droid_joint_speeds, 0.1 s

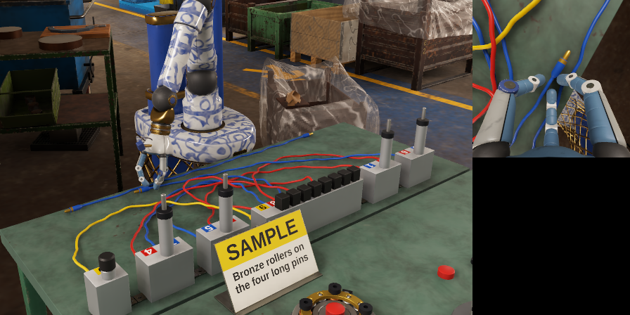R joints 27 23 -28 129 30 13 105, 306 -350 17, 14 -30 -94, -98 7 -16, 21, tips 0 -20 147, 17 10 147, -14 9 145. Torso joints 506. Base. Camera 1649 -1074 764, -72 56 -40, 61 79 -1

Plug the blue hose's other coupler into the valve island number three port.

[-0.68, 0.42, -0.65, -0.39, -0.33, 0.64, 0.62, 0.83, 0.000, 0.000, 0.000, 0.000, 0.000, 0.000, 0.000, 0.000, 0.000, 0.000, 0.000, 0.000, 0.00]
